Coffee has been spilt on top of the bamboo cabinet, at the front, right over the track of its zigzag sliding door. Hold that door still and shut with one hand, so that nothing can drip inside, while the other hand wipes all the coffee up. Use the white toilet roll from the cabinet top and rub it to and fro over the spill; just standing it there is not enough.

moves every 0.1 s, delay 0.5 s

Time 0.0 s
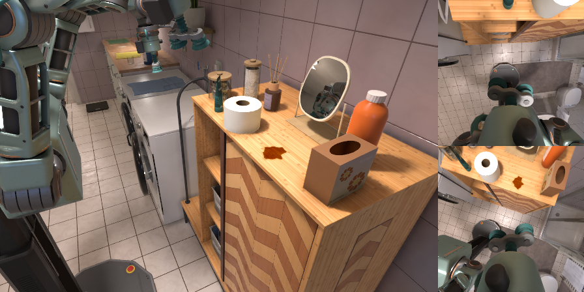C533 R485523370526592528586491449040e412511371 L447563463513599490515488402040e373518493

hold
R503502500 L501500500501501499500
R508506499500499502500 L502501499502502498500
R516513498501498503500e515503489 L505503498504503497500e497497494
R525520498501498504500e521504481 L509504497507506495500e497497492
R532528497502497505500e528507476 L512505496510508493500
R536535496502497506500e533511472 L514506495512509491500
R536539496503497505500e533514466 L514507495513510490500
R533542496504497503500e532517459 L514507495513511490500
R528544496504497502500e529522449 L513507495513511490500
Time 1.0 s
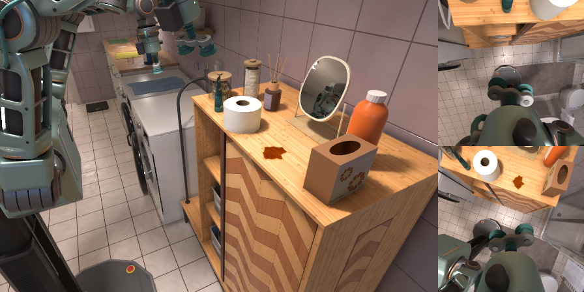C533 R490526370523593529587494451040e416512370 L449564463516599494511492401040e373518492

R523546495505498500500e525525438 L513507496513510490500
R519548494505499499500e517530431 L513507495512510489500
R516550495506499497500e512535432 L514507495512510490500
R511551497507500495500e510541434 L513507495513510490500e503501495
R507552499508501494500e510550437 L513507497513510490500e505502496
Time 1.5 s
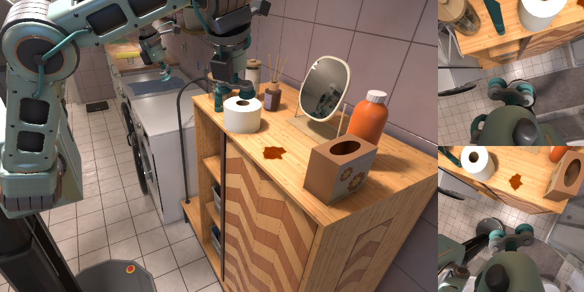C533 R508546368513593534590504456040e432518354 L456568460532594511494514401040e373517487

R504552500509501493500 L514508497512511490500
R502553501509502493500e507559449 L514508497513511490500
R500553503509502492500e507565455 L513508496513510490500
R499552503509503491500e504566462 L513508496513510490500
R499550504509504491500e499564468 L514508496512510490500
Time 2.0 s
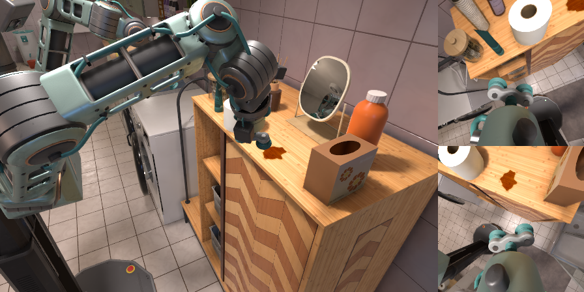C533 R516573366515589544591505458040e441534322 L463571458551582524481538410040e374516483

R498550505509505491500e494560473 L513508497512510490500
R499549507509505490500 L513508498512511490500e508504496
R499548509509506489500 L513509498513511490500e513507501
R501545510510507488500 L513509497513510490500e515508501
R504541510510507487500 L513509497513510490500e513507498
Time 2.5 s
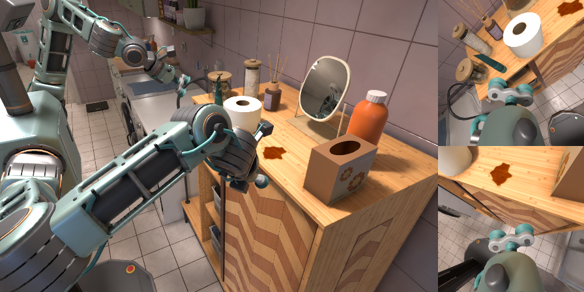C533 R517600367529578556589499454040e445565296 L471576456570565529474561426040e376517479

R506536510510508487500 L514509497513510490500
R508530510510509486500 L513509497513510490500
R510525511510510486500 L513509497513511490500
R512520511510510486500 L513509498512511490500
R513516512510510485500 L513509499512510490500
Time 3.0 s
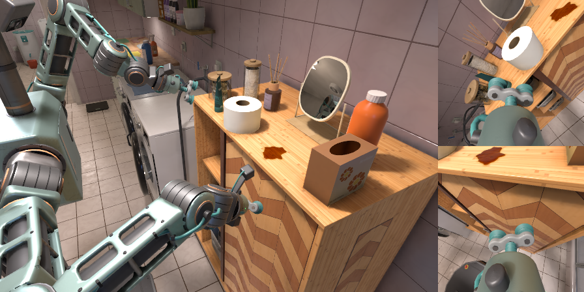C533 R518625372549560563582491444040e440592285 L478580454585545527475581447040e381519478

R514513511509510485500 L514510499513510490500
R515510511509510486500 L514509499513511491500
R514508511509510486500 L513509498512511491500
R512506510508510488500 L511507500510509491500
R509504509507508490500 L510505500509507493500
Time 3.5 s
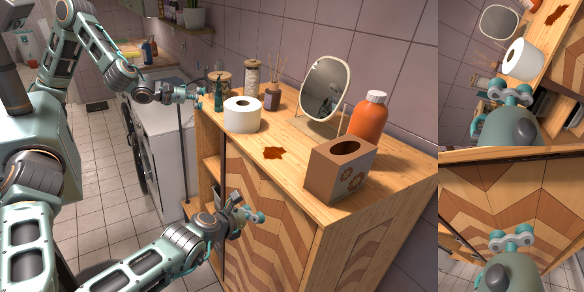C533 R522638377572534561568484429040e439599284 L485585452596523518483594471040e387523475

R506502507505506492500 L507502500507505495500
R503502504503504495500 L504501499505504497500e503503504
R501501502502502497500 L502500499502502498500e503502506
hold
hold
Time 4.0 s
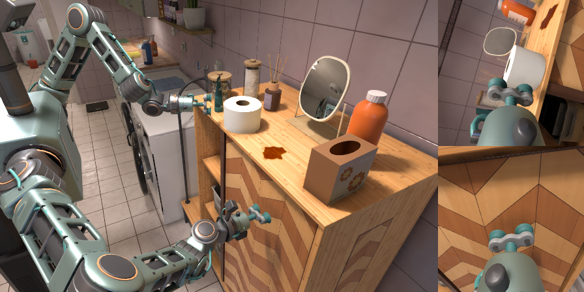C533 R530642382587508549550482415040e457594299 L492590452600504504496600494040e394528475

hold
L500500500500500500460
R503499502 L503502500
R507499504 L507504500
R510499506 L511506499
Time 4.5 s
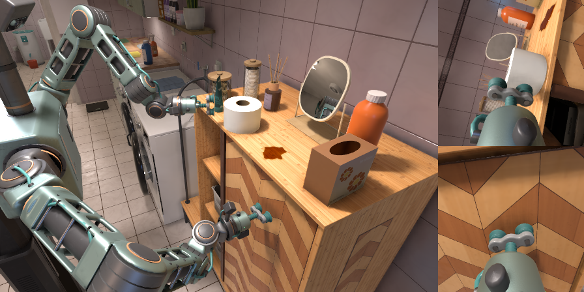C533 R531643383589500545545483412040e463597306 L494590452600500500500600500040e396529477

R511500506 L512508499
R510500505 L512507499e509508501
R508500504499500500460 L510505499e508508504
R506499504 L508503500e506506504
R505499503 L506501501e503504501
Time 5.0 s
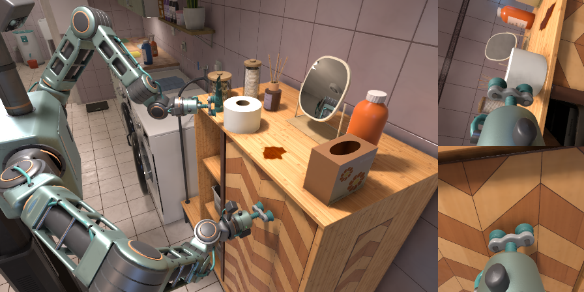C533 R533643384589500545545483412040e464597307 L495591452600500500500600500000e397530476

L505500501e502502499
L505501500e501501499
R502500501 Le502501499
L503501500
L502501501501501500500
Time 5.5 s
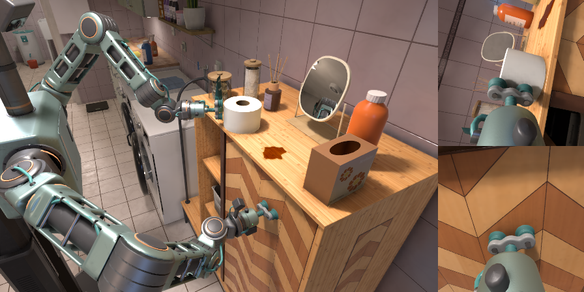C533 R537643386589500546545482412000e466596310 L501594451600500500500600500000e401534477

hold
hold
hold
hold
L503496496
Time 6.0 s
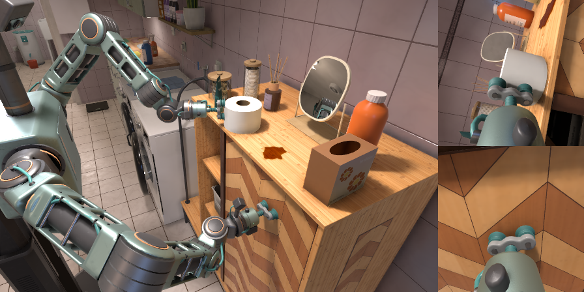C533 R537643386589500546545482412000e466596311 L502594451600500500500600500000e402535476

L507491490501502500500e500501505
L514488477500505499500e505506504
R502500502 L521489467499507498500e512513502
L525494459500508498500e518519497
L525499458500508498500e522525500
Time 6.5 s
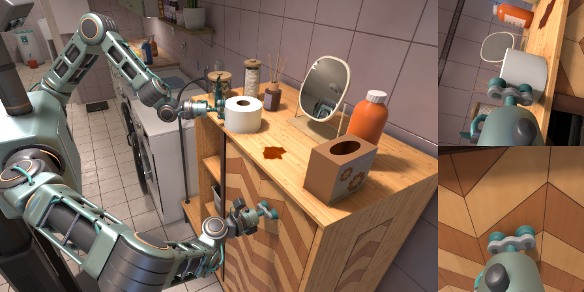C533 R537643386589500546545482412000e466596311 L503594451600500499500600500000e402535476

L521505464500507498500e523529503
L516508473500505498500e518525500
L510509483499504498500e512518498
L506508491499503498500e508512500
Le504506501
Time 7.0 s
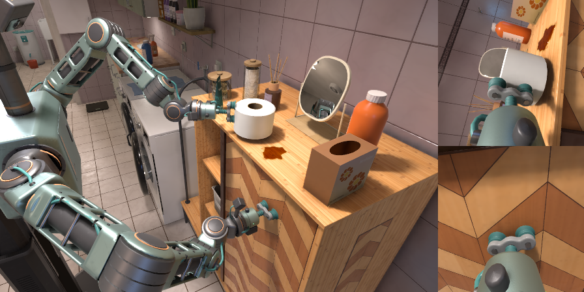C533 R537643386589500546545482412000e466596311 L512590436599502490498600501000e406539477

L501502500
hold
hold
L500501497
L499502491
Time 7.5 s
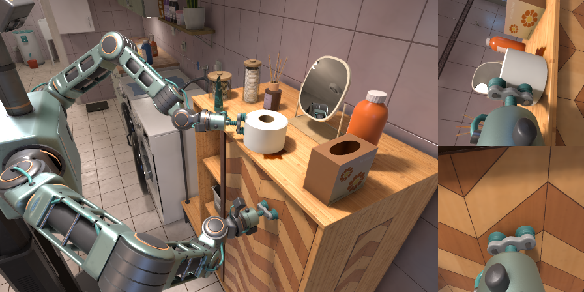C533 R537643386589500546545482412000e466596311 L518593425598501482499600500000e414550478

L502502482
L509503474
L514503470
L516504469e513526484
L517503474e514529489
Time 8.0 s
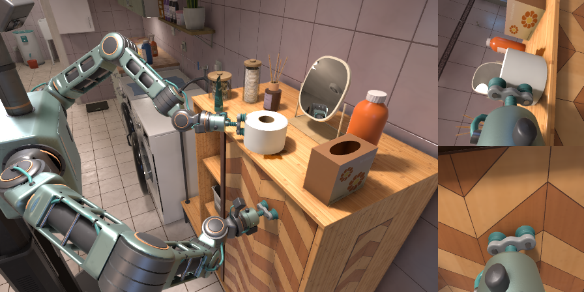C533 R537643386589500546545482412000e466596311 L517593424598500482500600500000e414551477

L518503483e511526493
L515502496
L509502508
L502502520
L494502528
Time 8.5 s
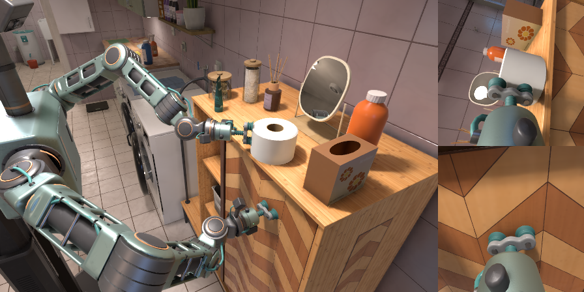C533 R537643386589500545545482412000e466596311 L523594410599501483499600500000e418558469

L488502533
L486502534
R502500501 L485502528
L485502519
L488502506
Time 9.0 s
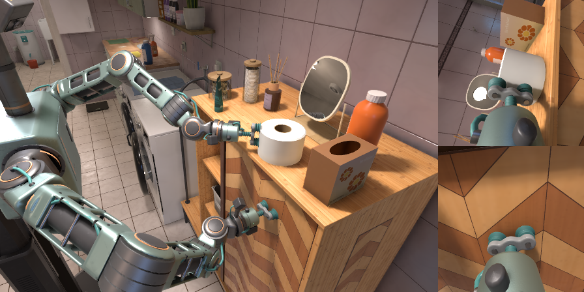C533 R537643386589500546545482412000e466596311 L526594412598501482499600500000e421564470

L492502494
L500502483
L509502474
L515502469
R502500502 L516502468
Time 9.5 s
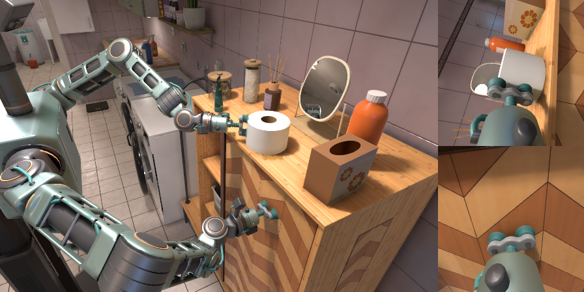C533 R537643386589500546545482412000e466596311 L519594424598500482500600500000e417557483

L516502474
L517502483
L515501496e505513493
L510502509
L502502520
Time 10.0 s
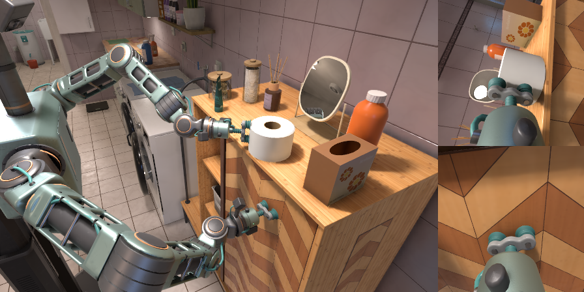C533 R537643386589500545545482412000e466596311 L521594413598501483499600501000e419559476

L493502528
L488502533500500499500
R502500501 L486502534
L485502528
L485502520
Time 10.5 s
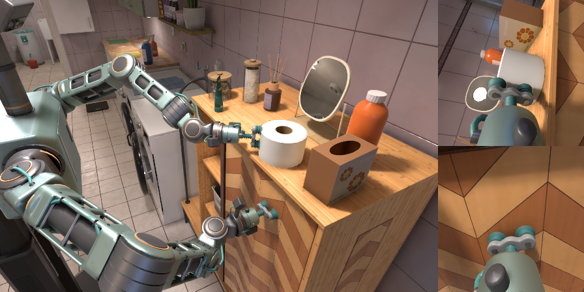C533 R537643386589500546545482412000e466596311 L527594409598501482499600500000e422566469

L487502506
L492502494
L500502482
L509502474
L514502469
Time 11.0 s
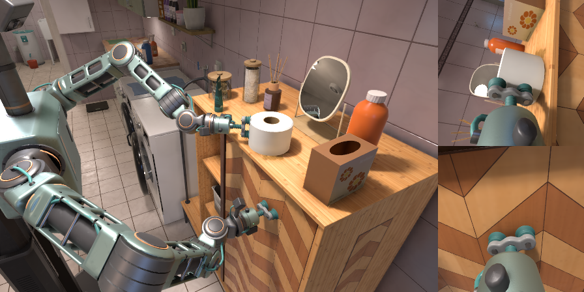C533 R537643386589500546545482412000e466596311 L520594423598500482500600500000e418559482

L516502469
R502500502 L517502474
L517502483
L514502496
L510502508
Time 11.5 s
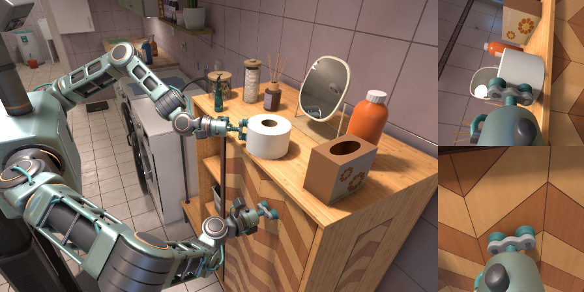C533 R537643386589500545545482412000e466596311 L519594417598501483499600500000e419559481

L502502520
L494502528
L488502533
R502500501 L486502534
L485502528
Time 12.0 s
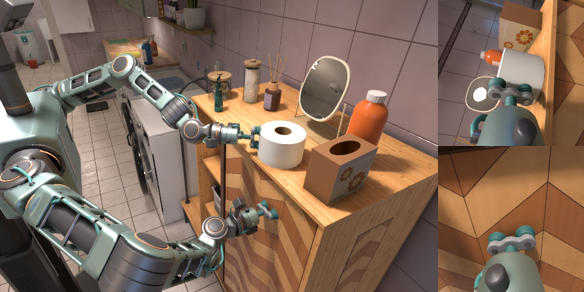C533 R537643386589500545545482412000e466596311 L527594408598501482499600500000e422566469

L485502519
L488502510
hold
L499502502
hold
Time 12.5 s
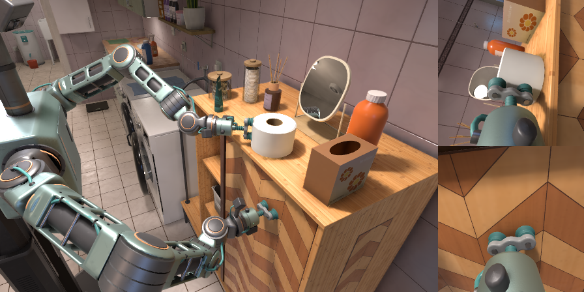C533 R537643386589500546545482412000e466596311 L522594421598500482500600500000e419561480

hold
L498497506500499499500
L494493512500498499500
L487489525500496499500
L480490536500494499500e485485525
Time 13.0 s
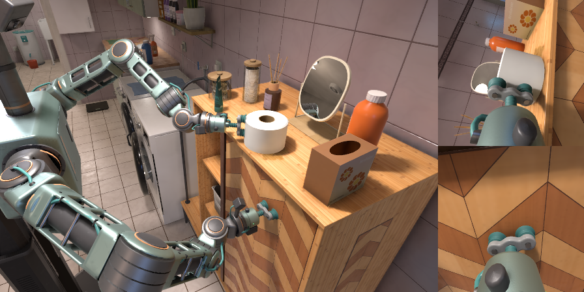C533 R537643386589500546545482412000e466596311 L518594425598500482500600500000e417558486

L476495543500493499500e483486529
L476500543499493498500
L480505537499493498500
L484509530500494499500
L490510518500496499500
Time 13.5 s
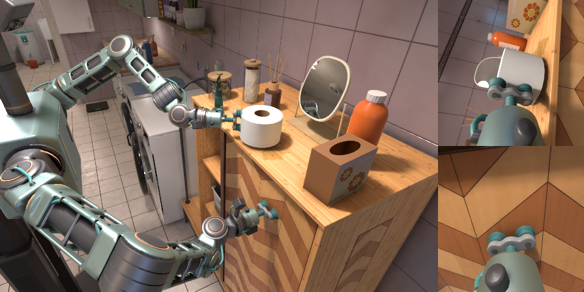C533 R537643386589500546545482412000e466596311 L514592431599501487499600501000e415555490

L496508510
L499505504
hold
hold
R502500501500500500530 L501504501500500500530
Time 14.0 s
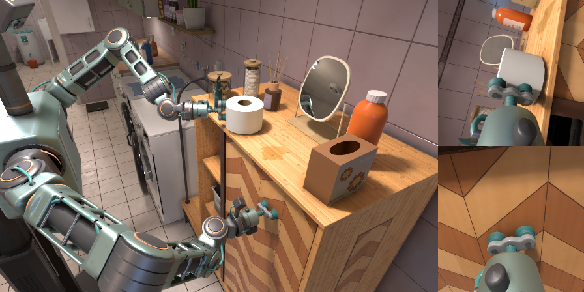C533 R537643386589500546545482412000e466596311 L503594450600501498499600500000e408552504

hold
hold
L501503501
hold
hold
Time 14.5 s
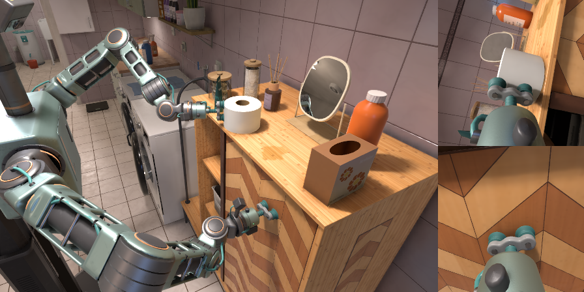C533 R537643386589500546545482412000e466596311 L502594451600500499500600500000e407552506

R500500501 L499500500
R499500500 L497500501
R495499498 L493500501
R489499495499500502500 L486499501500500501500
R483498492499500503500 L479497500500500503500
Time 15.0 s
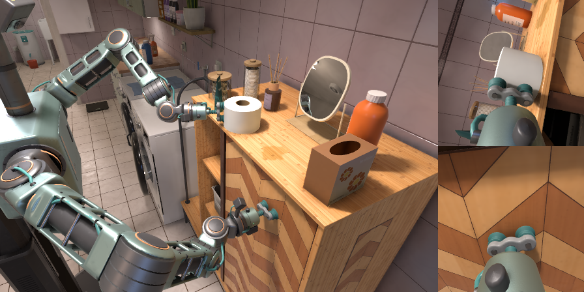C533 R538643387589500546545482412040e466596311 L502595451600500499500600500040e408552505

R477496488498500504500 L471494500500500505500
R473493485497500505500 L466490500500500506500
R473490485497500505500 L468487500500500506500
R476490488497500505500 L473485500500499506500
R483492492498500505500 L482488501500499505500
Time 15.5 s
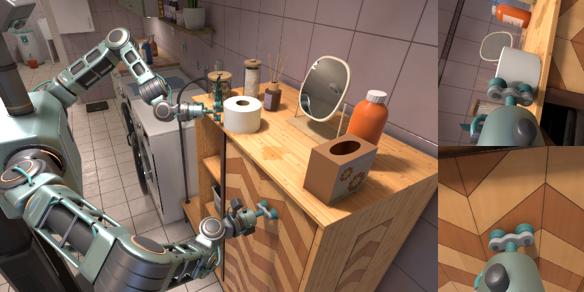C533 R535643385589502546545482413040e465596309 L498595452600501499499600500040e407552507

R490495495 L490492501
R496498498499500502500 L496496501500499502500
hold
hold
hold
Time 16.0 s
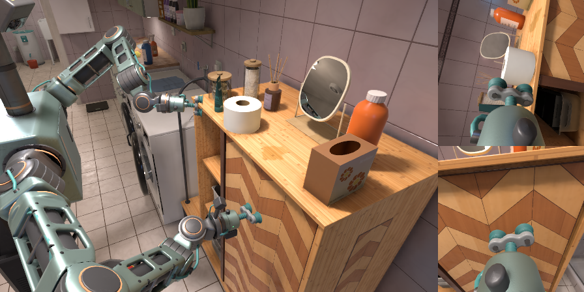C533 R522639379589511545546482413040e452595295 L483589452599511499489599500040e402552514

hold
hold
hold
hold
hold
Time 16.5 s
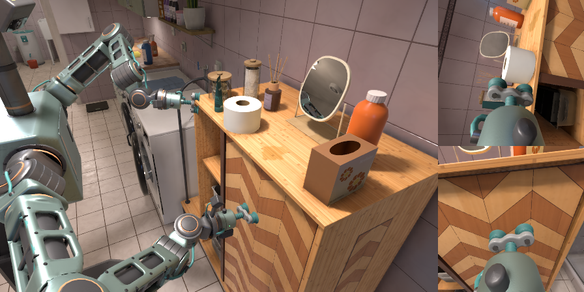C533 R520638378588514545547483413040e448596290 L481588452599513500487599500040e401549513

hold
hold
hold
hold
hold
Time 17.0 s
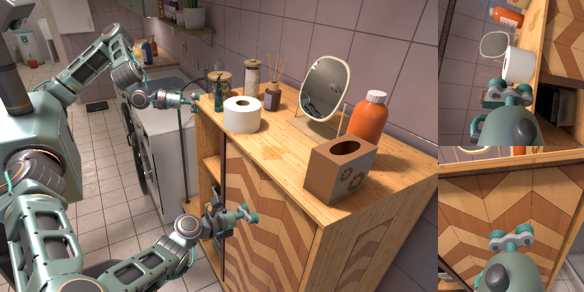C533 R520638378588514545547483413040e448596290 L481588452599513500487599500040e401549513

hold
hold
hold
hold
hold
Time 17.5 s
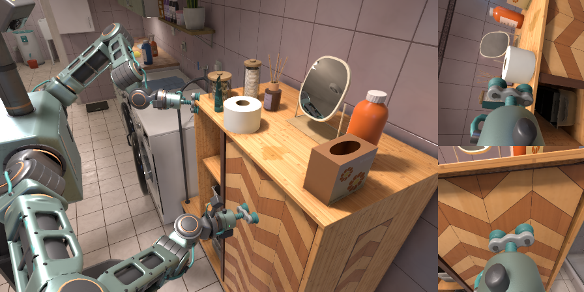C533 R520638378588514545547483413040e448596290 L481588452599513500487599500040e401549513

hold
hold
hold
hold
hold
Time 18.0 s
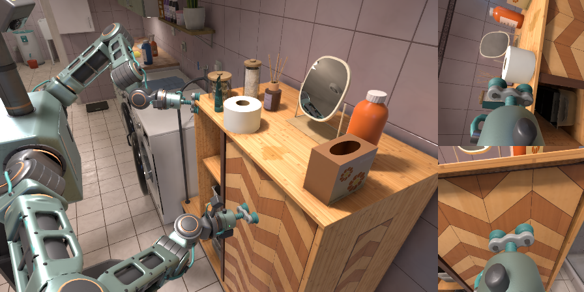C533 R520638378588514545547483413040e448596290 L481588452599513500487599500040e401549513

done
